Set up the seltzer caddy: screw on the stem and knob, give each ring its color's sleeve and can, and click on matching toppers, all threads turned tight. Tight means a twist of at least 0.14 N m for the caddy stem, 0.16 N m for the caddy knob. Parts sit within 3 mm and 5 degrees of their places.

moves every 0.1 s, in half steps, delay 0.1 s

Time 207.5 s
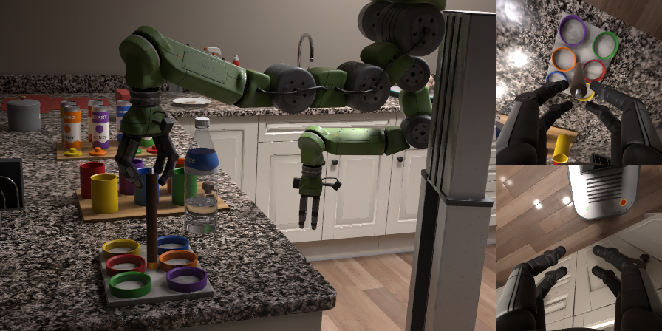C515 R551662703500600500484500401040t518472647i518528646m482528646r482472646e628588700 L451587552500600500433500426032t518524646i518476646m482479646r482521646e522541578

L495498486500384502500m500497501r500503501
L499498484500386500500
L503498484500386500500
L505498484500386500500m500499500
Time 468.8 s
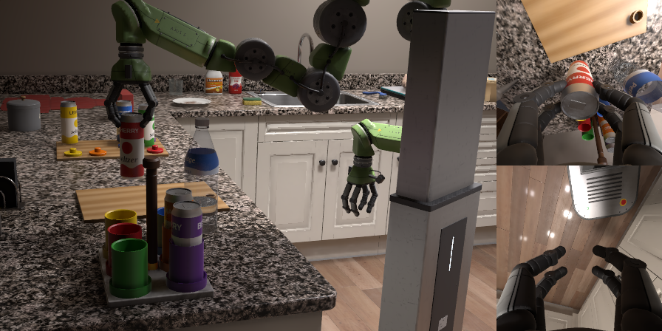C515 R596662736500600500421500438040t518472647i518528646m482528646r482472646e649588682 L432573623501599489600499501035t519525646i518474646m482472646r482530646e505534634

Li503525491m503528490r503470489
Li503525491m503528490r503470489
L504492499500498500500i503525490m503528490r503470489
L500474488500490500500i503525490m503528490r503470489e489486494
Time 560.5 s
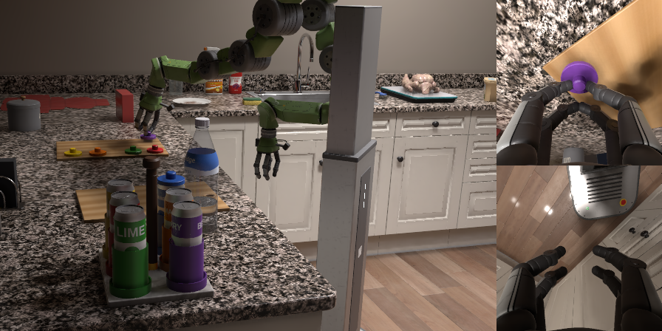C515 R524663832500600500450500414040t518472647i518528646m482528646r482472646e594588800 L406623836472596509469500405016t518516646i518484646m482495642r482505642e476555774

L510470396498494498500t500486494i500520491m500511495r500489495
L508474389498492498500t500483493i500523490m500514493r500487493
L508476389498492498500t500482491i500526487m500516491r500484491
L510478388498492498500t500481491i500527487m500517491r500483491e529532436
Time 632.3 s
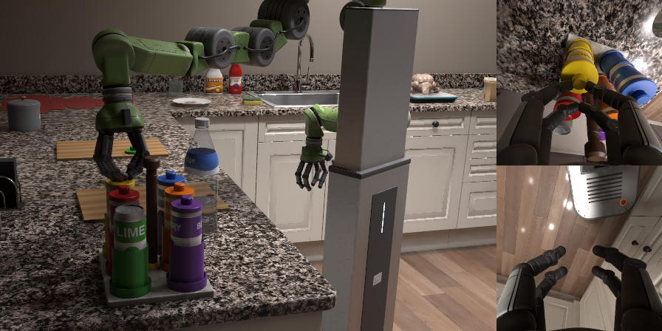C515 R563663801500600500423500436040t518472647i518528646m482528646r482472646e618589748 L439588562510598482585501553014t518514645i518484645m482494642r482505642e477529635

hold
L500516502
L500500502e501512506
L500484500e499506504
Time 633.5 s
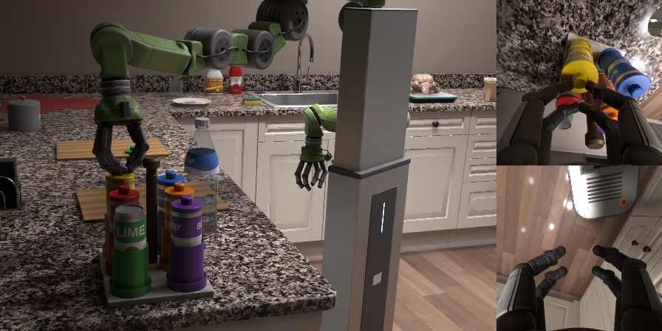C515 R563662801500600501423500436040t518472647i518528646m482528646r482472646e617590748 L439585561511598482585500553014t519515645i518485645m482495642r482505642e477528635

hold
L503496506
L503506506
L503518506
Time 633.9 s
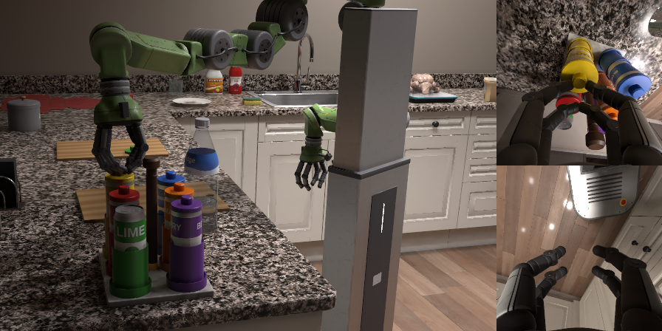C515 R563662801500600501423500436040t518472647i518528646m482528646r482472646e617590748 L439585561511598482585500553014t519515645i518485645m482495642r482505642e477529635

L503516506
hold
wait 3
Lt499481492i501527487
L503496504i501527487
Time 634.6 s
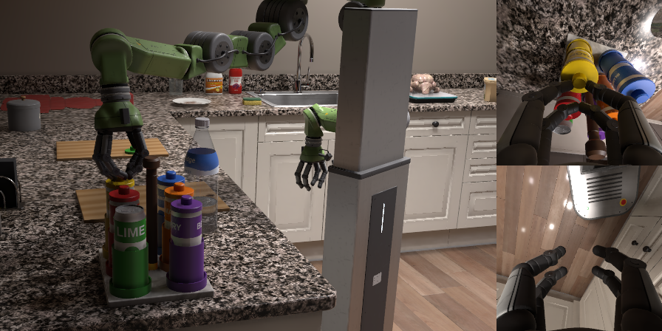C515 R563662801500600501423500436040t518472647i518528646m482528646r482472646e617590748 L439588562511598482585500553014t519515645i518485645m482495642r482505642e477531636

L505496505i501527487
Li502527486
Li502527487
L503496504i501527487m500515492r500485492
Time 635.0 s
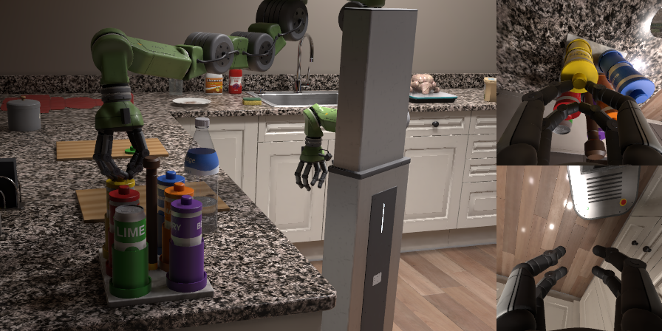C515 R563662801500600501423500436040t518472647i518528646m482528646r482472646e617590748 L439588562511598482585500553014t518514646i518484646m482495642r482505642e478531636

Lt500482491i501527487
Lt500491496i501514494m500508496r500492496
L503492504t500499500i500501500m500501500r500499500
L503490504t500501500i500499500m500499500r500501500
L503488504t500501500i500499500m500499500r500501500
L503478504t500502499i500499499m500498499r500502499
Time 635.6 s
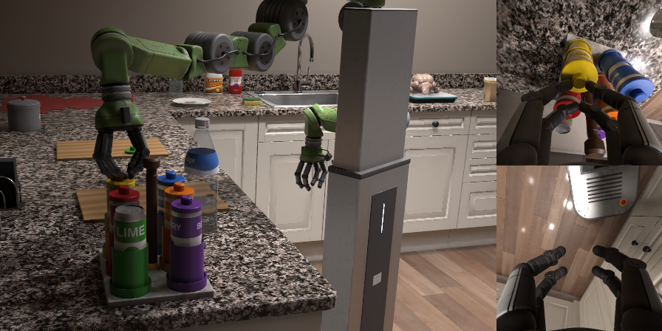C515 R563662801500600501423500436040t518472647i518528646m482528646r482472646e617590748 L439587562511598482585500553018t518516646i518482646m482493643r482507643e477531636

L503462504t500503500i500498500m500498500r500502500
L499432508t500507500i500492500m500488502r500512502
L496402515502502500500i500494500m500486503r500514503
L489384530502504500500t500505500i500496500m500488503r500513503
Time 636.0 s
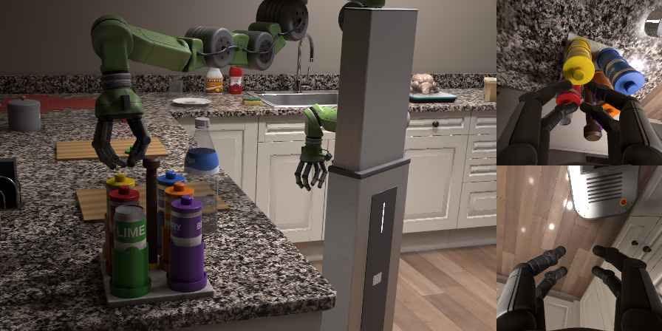C515 R563662801500600501423500436040t518472647i518528646m482528646r482472646e617590748 L439579562511598482585500553024t518520646i518480646m482489643r482511643e477527636

L481382549502508502500m500492502e489448520
L469404574504514501500r500504501e487470530
L458434596506522501500i500499501e485484547
L453466613508528501500r500502501e489498558
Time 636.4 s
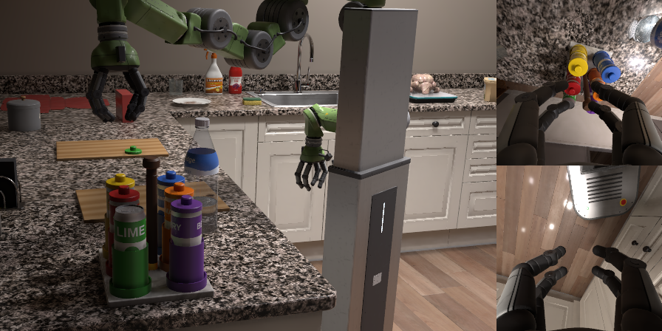C515 R563662801500600501423500436040t518472647i518528646m482528646r482472646e617590748 L434556571509598482588500547033t518525646i518476646m482477646r482523646e476517640

Re502500502 L451492623508534501500e494514566
L453510625508538501500e496520567
Re500498500 L455520625510540500500e498524565
L459526624512540500500e499524561
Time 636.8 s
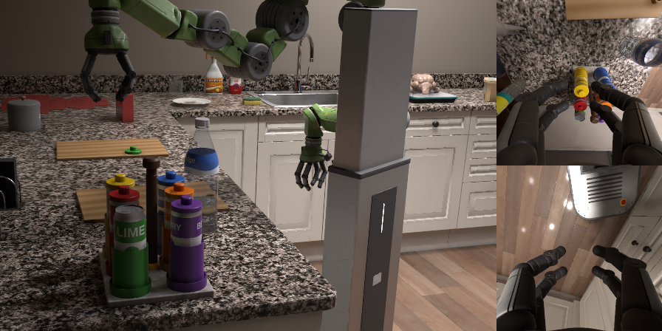C515 R563662801500600501423500436040t518472647i518528646m482528646r482472646e618590748 L423553598503599485598500522034t518525646i518475647m482476646r482525647e475520657

L461528626510540500500e501522561
Re500500500 L465530627510540500500e503526560
L467532627510542498500
L471532626510542498500
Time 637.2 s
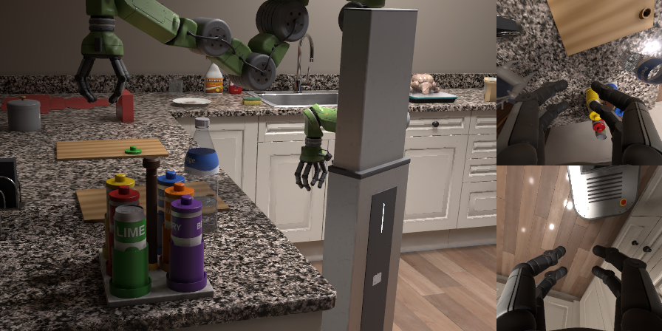C515 R563662801500600501423500436040t518472647i518528646m482528646r482472646e618590748 L415559624499600491600500493034t518525646i518475647m482476646r482525647e475526670

L474534630510544498500
L478534629508544499500
L480536629506544497500
L482538628506544497500
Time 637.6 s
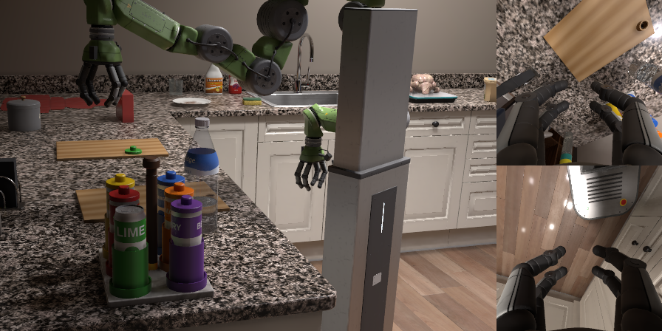C515 R563662801500600500423500436040t518472647i518528646m482528646r482472646e618590748 L409565647498600495594500466034t518525646i518475647m482476646r482525647e477530679

Re500498500 L486536628504544499500e502536550
L490536627502546500500e504540550
L492538627502546500500
L493538625502544500500
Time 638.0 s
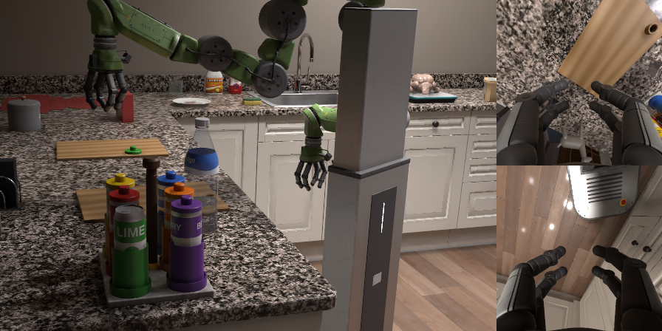C515 R563663801500600500423500436040t518472647i518528646m482528646r482472646e618591748 L406574678498600497575499434034t518525646i518475647m482476646r482525647e478539693

L493538625500544502500
L495540624498546502500
L497540622499546504500
L497542622499544504500e507524545
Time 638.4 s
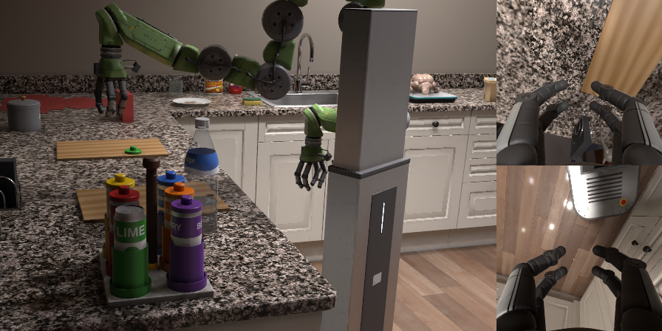C515 R563662801500600500423500436040t518472647i518528646m482528646r482472646e618590748 L404581701497600497554499416034t518525646i518475647m482476646r482525647e478544701

L497544622501542506500
L497544622501542506500
L497546622501542506500
L495546620501542506500
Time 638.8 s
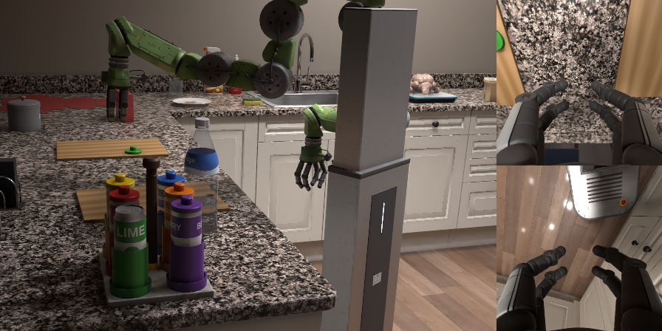C515 R563663801500600500423500436040t518472647i518528646m482528646r482472646e618590748 L402591727493600498524500403034t518525646i518475647m482476646r482525647e479550711

L495548620501542508500
L494548618501540508500
L494550618501538508500
L494550618503538506500
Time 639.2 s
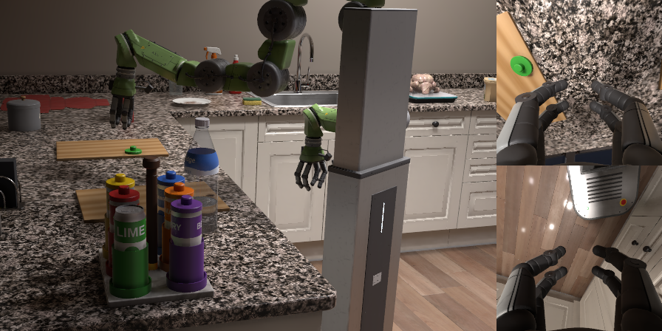C515 R563662801500600500423500436040t518472647i518528646m482528646r482472646e618590748 L401601752489599500494499400034t518525646i518475647m482476646r482525647e477556722

L496552618503536504500
L498552614503534504500
L499552609503534504500
L501546593503528504500
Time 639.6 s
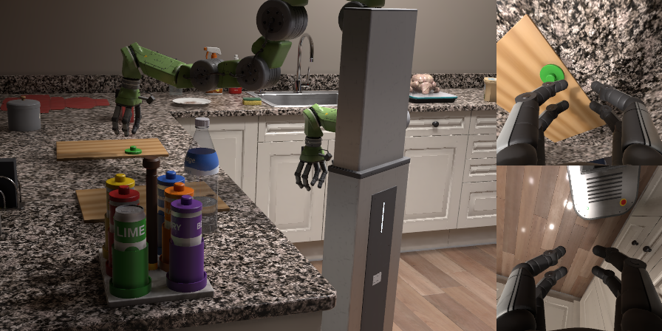C515 R563662801500600500423500436040t518472647i518528646m482528646r482472646e618590748 L400613777487599504468499405034t518525646i518475647m482476646r482525647e473556734

L501534569502520502500
L502522538502512502500
L500508514
hold
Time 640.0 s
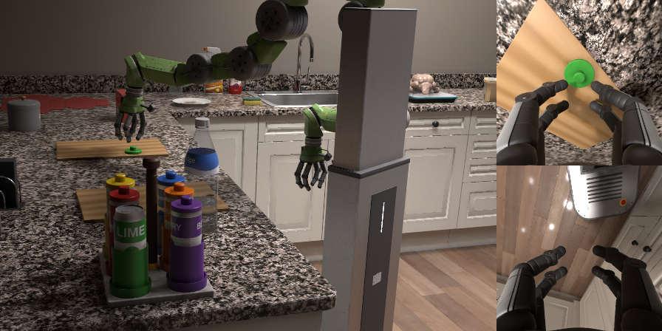C515 R563663801500600500423500436040t518472647i518528646m482528646r482472646e618590748 L400621793487599506453499412034t518525646i518475647m482476646r482525647e469553742

hold
hold
hold
L502498498
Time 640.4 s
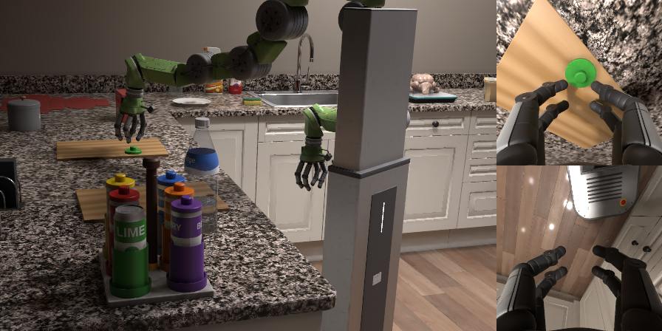C515 R563662801500600500423500436040t518472647i518528646m482528646r482472646e618590748 L400621793487599507453500412034t518525646i518475647m482476646r482525647e469553742

L501498496
L499498494
hold
L502498498
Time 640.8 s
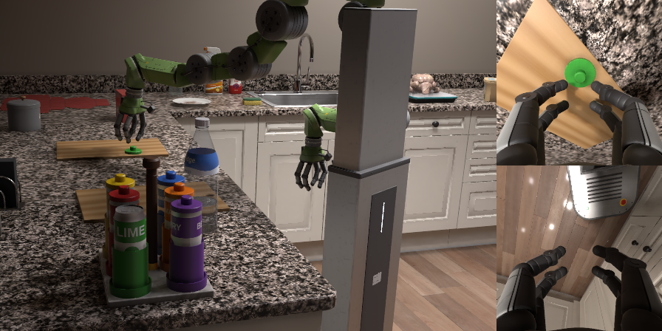C515 R563663801500600500423500436040t518472647i518528646m482528646r482472646e618590748 L399621793487599507453500412034t518525646i518475647m482476646r482525647e469553742

hold
L504500499
L504512499
L504528499
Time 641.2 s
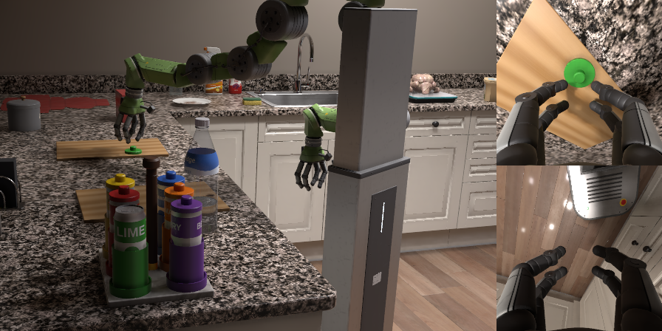C515 R563662801500600500423500436040t518472647i518528646m482528646r482472646e618590748 L399622793487599507453500412034t518525646i518475647m482476646r482525647e469553742

L504534497
L502530498
L502518498500502500500
hold
